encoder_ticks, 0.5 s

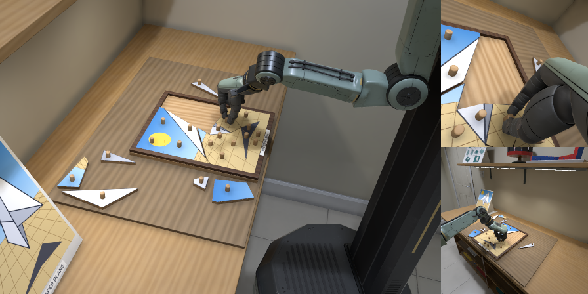R joints 9 -11 109 -30 -76 56, 452 -145 52, 0 0 -100, 46 -89 0, 0, tips 20 43 150, 22 70 151, 8 53 80, -13 50 71. Torso joints 765. Base. Camera 624 994 895, -11 -76 -64, -99 7 8
2146,1919,3288,1705,1188,2683,0,20,43,150,22,70,151,8,53,80,-13,50,71,765,0,0,2048

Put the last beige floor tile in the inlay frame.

2146,1919,3287,1706,1188,2684,4,19,39,150,21,75,151,8,53,80,-13,49,72,765,0,0,2048
